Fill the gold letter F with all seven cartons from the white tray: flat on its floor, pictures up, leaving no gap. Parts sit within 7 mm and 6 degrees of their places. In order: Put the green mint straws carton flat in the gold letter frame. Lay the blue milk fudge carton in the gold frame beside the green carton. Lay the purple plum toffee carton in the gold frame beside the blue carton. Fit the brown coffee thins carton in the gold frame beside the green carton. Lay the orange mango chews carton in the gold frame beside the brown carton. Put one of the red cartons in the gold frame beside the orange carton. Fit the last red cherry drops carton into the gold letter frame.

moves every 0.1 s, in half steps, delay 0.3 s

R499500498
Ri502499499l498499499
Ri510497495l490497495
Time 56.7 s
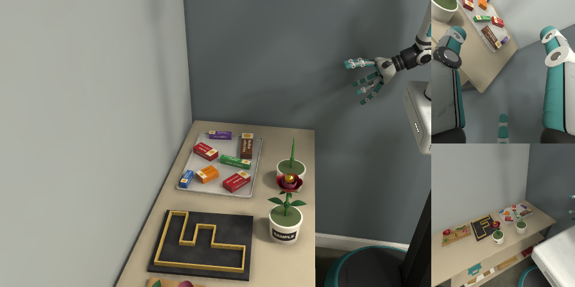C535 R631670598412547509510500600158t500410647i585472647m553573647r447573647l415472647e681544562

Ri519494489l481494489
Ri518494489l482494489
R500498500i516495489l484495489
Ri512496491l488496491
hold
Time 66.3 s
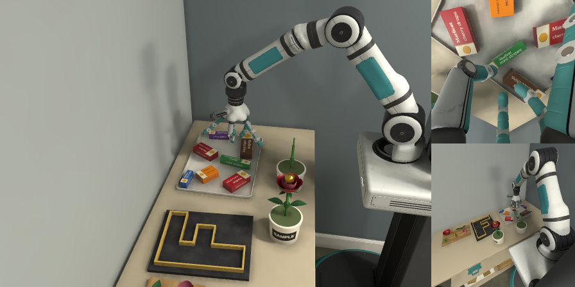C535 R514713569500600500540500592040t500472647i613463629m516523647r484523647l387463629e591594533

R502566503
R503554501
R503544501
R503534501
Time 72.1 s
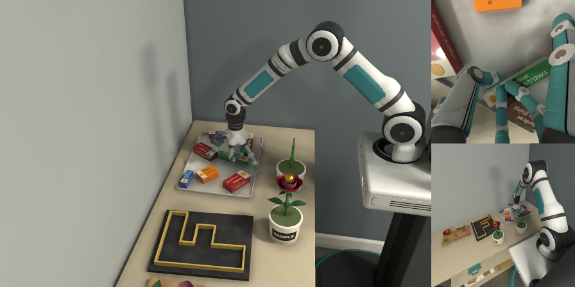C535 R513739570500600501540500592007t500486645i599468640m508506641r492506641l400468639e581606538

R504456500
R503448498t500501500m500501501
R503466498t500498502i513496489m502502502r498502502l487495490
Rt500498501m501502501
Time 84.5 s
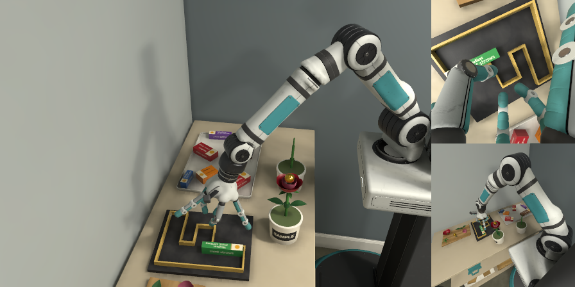C535 R490716468465593490488506599040t500472647i611464631m516523646r484523647l389464631e589593495

R473484578524472509500
R473484578526472506500
R475488577525472504500
R473490578524470502500
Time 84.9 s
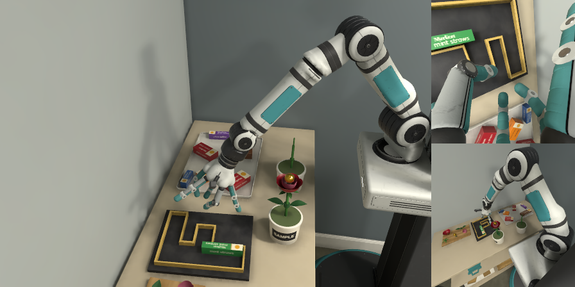C535 R485712480453587491472495596040t500472647i611464631m516523646r484523647l389464631e591591501

R474494579524470502500
R475496581526472501500
R477498580525472499500
R478500577523472491500
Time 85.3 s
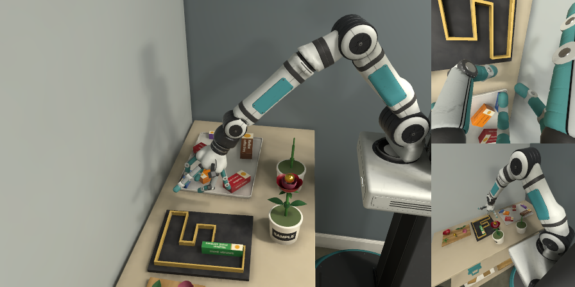C535 R478709499451587496450475583040t500472647i611464631m516523646r484523647l389464631e589592506

R477500576520474486500
R479502572516476479500
R482504568513478474500
R483504563511480471500
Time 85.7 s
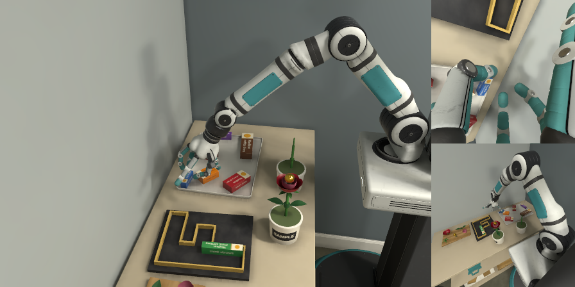C535 R472709516453588501432463564040t500472647i611464631m516523646r484523647l389464631e585595512

R484506560507480468500
R485510557502482467500
R487514554500484468500
R490518547497486471500
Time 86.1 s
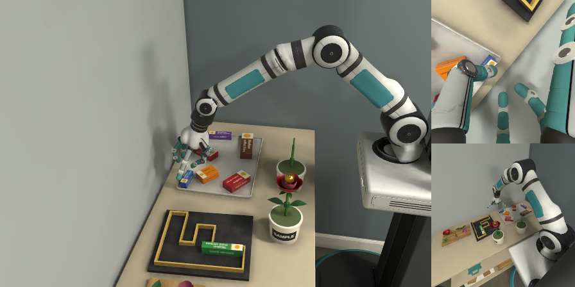C535 R468710531470595504416472547040t500472647i611464631m516523646r484523647l389464631e577603517

R495520535497488474500
R499512519498492485500
R503502505500498496500
R504496500
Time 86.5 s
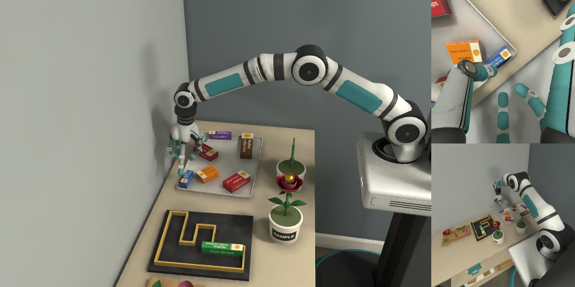C535 R465714542493600501407493535040t500472647i611464631m516523646r484523647l389464631e565621524

hold
hold
hold
hold
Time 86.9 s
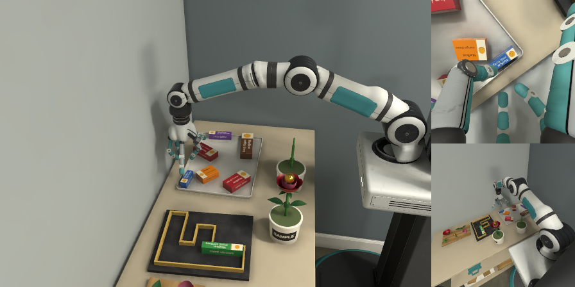C535 R465715545500600500405500532040t500472647i611464631m516523646r484523647l389464631e562628525

R503500501
hold
R503498501
hold
hold
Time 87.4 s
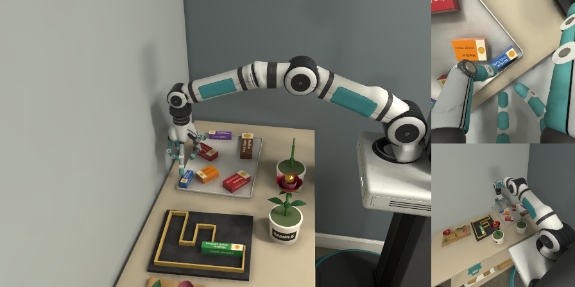C535 R465716545500600500405500532040t500472647i611464631m516523646r484523647l389464631e562628525

R503526501
R503554501
R501570502
R501570502
R504564502
R504552502498498501500
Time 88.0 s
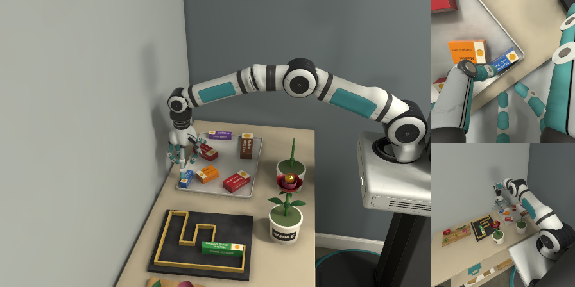C535 R465720545500600500405500532040t500472647i611464631m516523646r484523647l389464631e561630525

R503538501
R503528501
R503514501
hold
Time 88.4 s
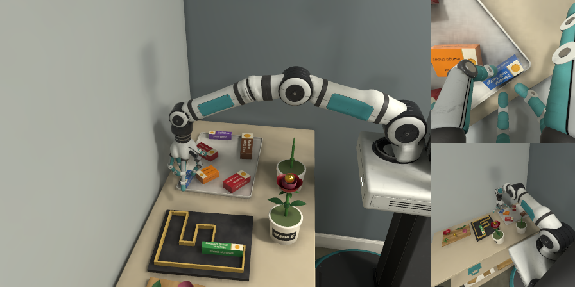C535 R465736545500600500405500532040t500472647i611464631m516523646r484523647l389464631e559637526

hold
R503498501t500502500i501500498m499499500r501498500
Rt500505500m497496500r503495500
Rt500509500m495493500r505493500
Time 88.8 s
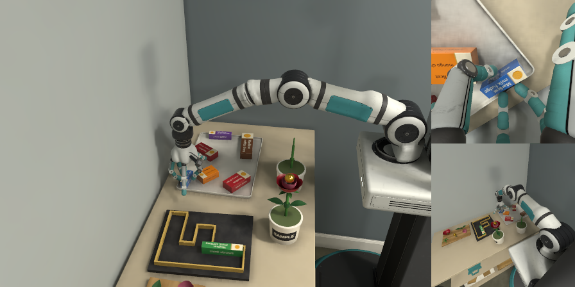C535 R465740545500600499405500532040t500472647i611464631m516523646r484523647l389464631e558640526

Rt500506500i503499497m494492500r505494500
Rt500505500m497496500r504495500
Rt500502499m500499499r501499499l499500499
Rt500505497i502499498m499498498r501497498l501500500
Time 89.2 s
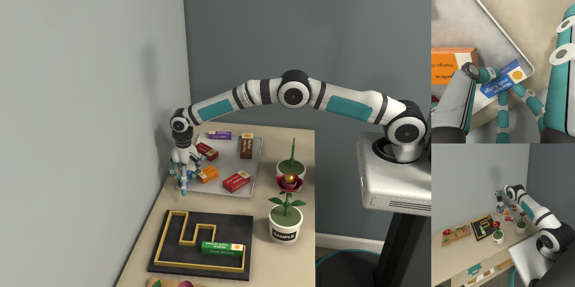C535 R465740545500600500405500532028t500479647i609465633m513518647r487518647l389464631e558640526

Ri499500501l502501502
R503494501t500505498i498500502m498496499r502496498l502501502
R503480501i498501502l502501501
R503462501
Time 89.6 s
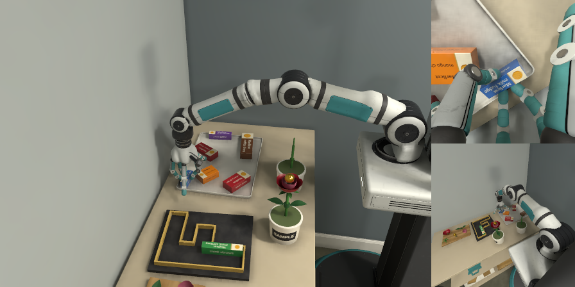C535 R465740545500600500405500532025t500480647i609465632m512517646r488517647l391464633e558640526

R503450501
R503450501i499500501l505502504
R501466502
hold
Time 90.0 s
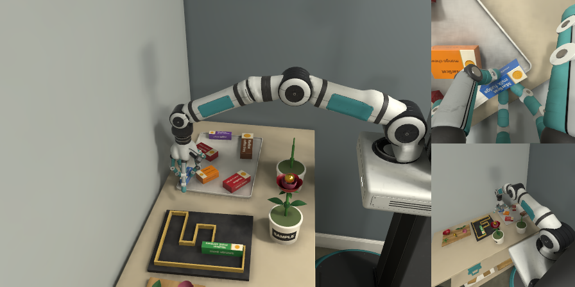C535 R465736545500600500405500532025t500480647i607465634m512517647r488517647l394466635e559637526

hold
hold
R504482500502500508500
R505466497504500519500
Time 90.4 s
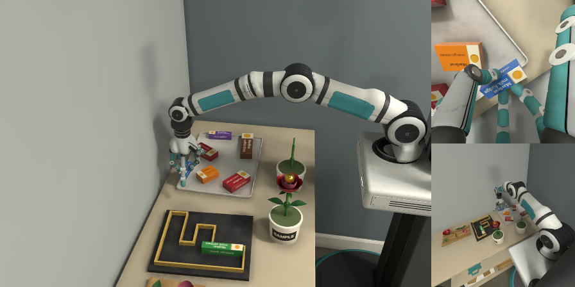C535 R465729545500600500405500532025t500480647i607465635m512517647r488517647l398467638e560634526

R506452487504498528500m499496498r501496499
R509448476506498531500
R512448461507496535500
R517454446505496536500
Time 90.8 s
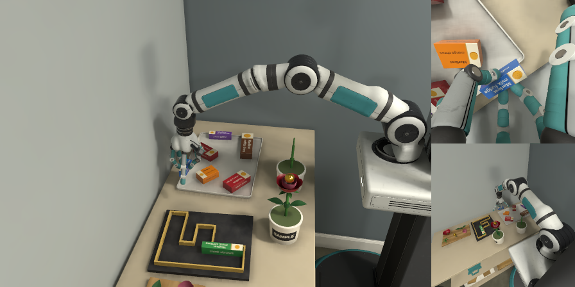C535 R465725544491600501405491531025t500480647i607465635m512517647r488517647l399468639e563627525

R523458427502496531500
R526464413499494526500
R527472406497492518500
R528480403495492507500
